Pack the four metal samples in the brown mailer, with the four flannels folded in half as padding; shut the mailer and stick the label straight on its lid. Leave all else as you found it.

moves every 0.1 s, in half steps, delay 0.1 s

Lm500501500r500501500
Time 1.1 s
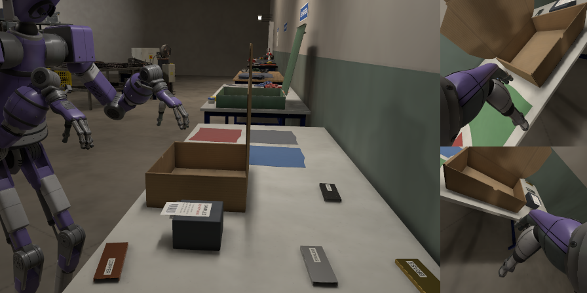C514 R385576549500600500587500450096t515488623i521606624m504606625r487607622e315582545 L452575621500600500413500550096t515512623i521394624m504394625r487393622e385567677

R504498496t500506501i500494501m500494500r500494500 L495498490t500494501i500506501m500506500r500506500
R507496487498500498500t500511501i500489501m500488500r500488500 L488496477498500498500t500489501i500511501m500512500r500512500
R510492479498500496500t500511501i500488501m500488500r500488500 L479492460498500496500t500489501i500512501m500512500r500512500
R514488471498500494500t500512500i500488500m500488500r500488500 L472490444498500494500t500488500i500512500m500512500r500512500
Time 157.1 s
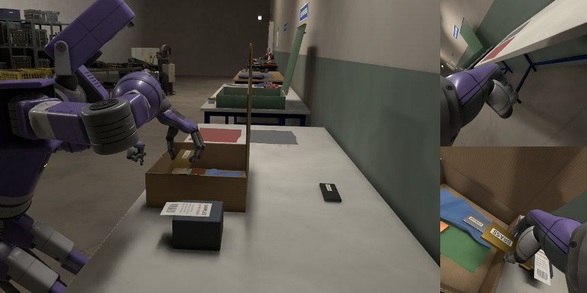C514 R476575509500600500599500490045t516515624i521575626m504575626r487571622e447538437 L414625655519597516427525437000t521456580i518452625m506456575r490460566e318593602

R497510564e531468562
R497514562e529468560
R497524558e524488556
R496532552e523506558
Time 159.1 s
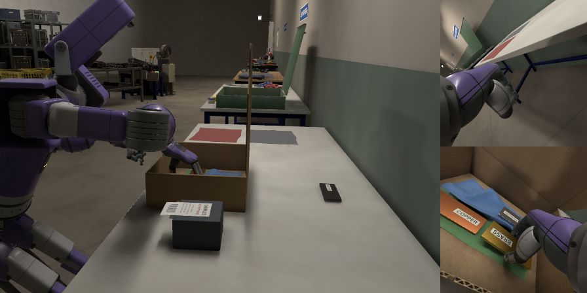C514 R474604533500600500599500490045t516515625i521575626m504575626r487570622e459546461 L413625655519597516427525437000t521456580i518452625m506456575r490460566e318592602

R500506500
R500506500
R500506500
R500506500
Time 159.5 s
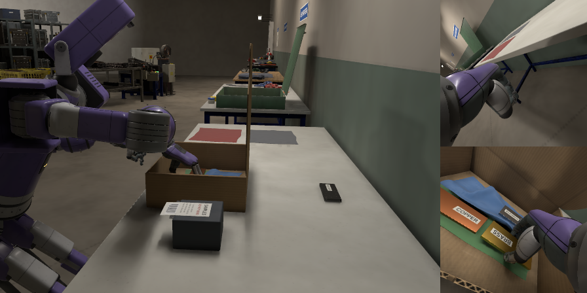C514 R474606533500600500599500490045t516515625i521575626m504575626r487570622e459547461 L413625655519597516427525437000t521456580i518452625m506456575r490460566e318592602

R500508500
R500508498
R500508498
R500502500t501522495i500488497m500492498r500498500
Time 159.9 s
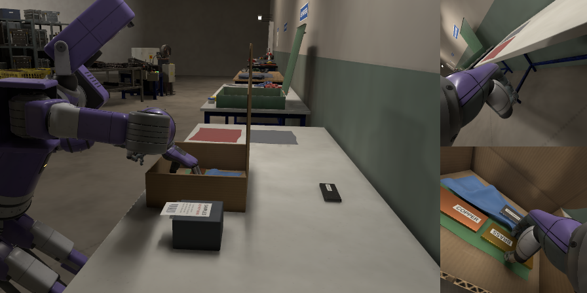C514 R474607533501600500599499490040t516518624i521572625m504574625r487567621e459548461 L413625655519597516427525437000t521456580i518452625m506456575r490460566e318592602

hold
hold
Rm500491498r500498500
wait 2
R500500500500500500500
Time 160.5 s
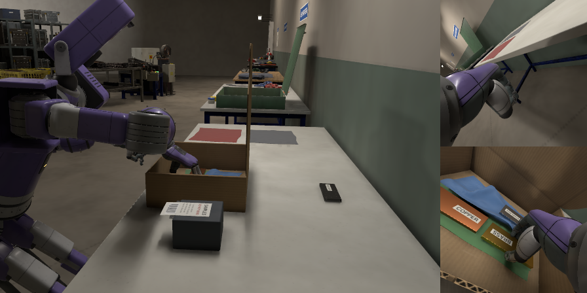C514 R474607533501600499599499490040t515519624i521572625m504574626r487564621e459548461 L413625655519597516427525437000t521456580i518452625m506456575r490460566e318592602

hold
hold
hold
R500500500
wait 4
Rt501516497i500492498m500495498r500504501
Rt500502500i500503500m500503500r500513501
Rt500491500i500512500m500510500r500519501
Rt500488500i500514500m500512500
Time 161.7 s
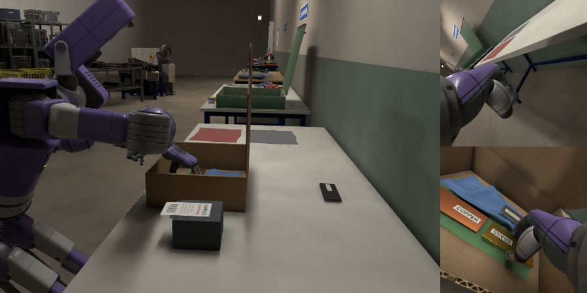C514 R474607533501600499599499490043t515518624i521576625m504578626r487576622e459548462 L413625655519597516427525437000t521456580i518452625m506456575r490460566e318592602

Rt500487500i500513500m500511500r500511499
Rt500494500i500505500m500505500
Rm500503500
Ri500499500
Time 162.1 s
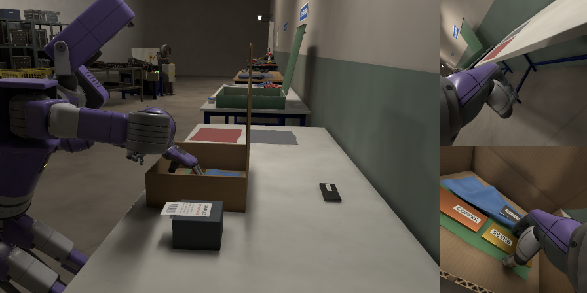C514 R474607533501600500599499490066t515507624i521588626m504587626r487586621e459548462 L413625655519597516427525437000t521456580i518452625m506456575r490460566e318592602

hold
hold
Rm500500499
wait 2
Rm500499500
R500494500t500495500i500504500m500504501r500505500
R500478498500500502500
R500460498t500496500i500504500
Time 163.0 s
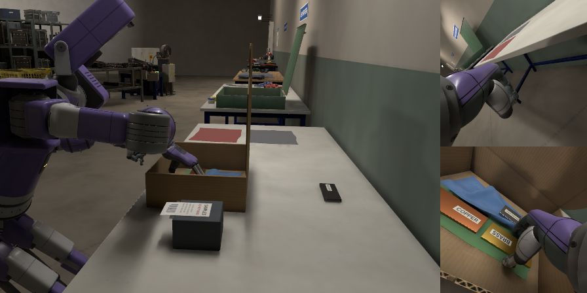C514 R474606533500600500599500490069t515505624i521589626m504589625r487589621e459547461 L413625655519597516427525437000t521456580i518452625m506456575r490460566e318592602

R502440498
R502428498e498456496
R502424496e497454492
R501424486e493458483
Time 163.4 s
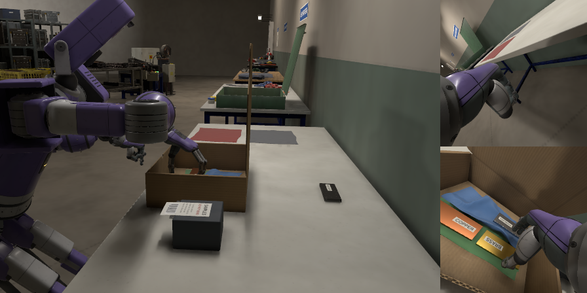C514 R475590532500600500599500490074t515502624i521591626m504591625r487591621e459538460 L414625655519597516427525437000t521456580i518452625m506456575r490460566e318593602

R500434468e485466465
R500446450e476470450 Le500496500
R501466436e471482434
R500476428
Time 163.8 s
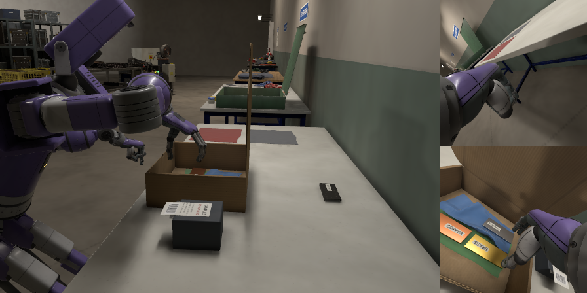C514 R474578522500600500600500490074t515502624i521591626m504591625r487591621e454532449 L414625655519597516427525437000t521456580i518452625m506456575r490460566e318592602

R500482424
R502488426500502502500
R506492425
R508494425
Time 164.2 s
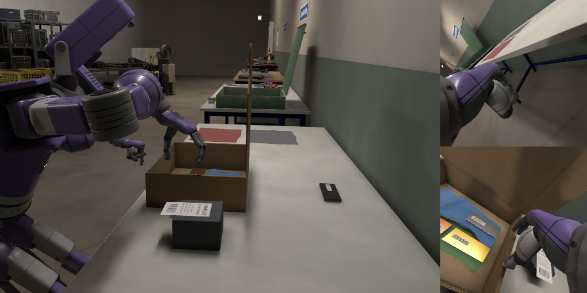C514 R475575506499600500599501489074t515502624i521591626m504591625r487591621e444533433 L413625655519597516427525437000t521456580i518452625m506456575r490460566e318592602

R510494421500502500500
R514496423e435506443
R516498423500502500500e436506449
R516498425498504500500e440508456
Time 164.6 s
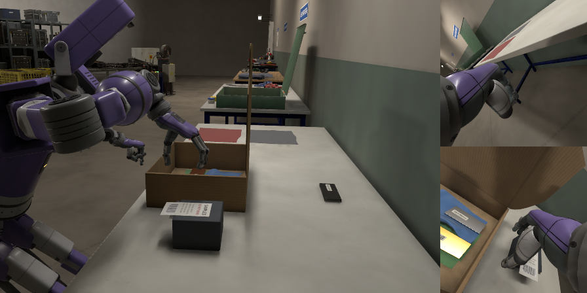C514 R478574489499600500599501488074t515502624i521591626m504591625r487591621e430535420 L413625655519597516427525437000t521456580i518452625m506456575r490460566e318592602

R518500422
R518500424500504500500
R518502424
R518502426500502500500
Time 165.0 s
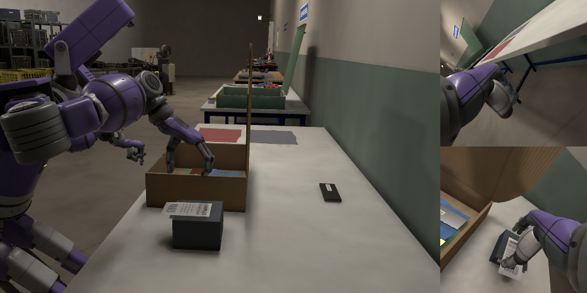C514 R481574474499600500599501486074t515502624i521591626m504591625r487591621e420537414 L413625655519597516427525437000t521456580i518452625m506456575r490460566e318592602

R518500424500504498500
R518500426
R520502424498504500500
R524502426
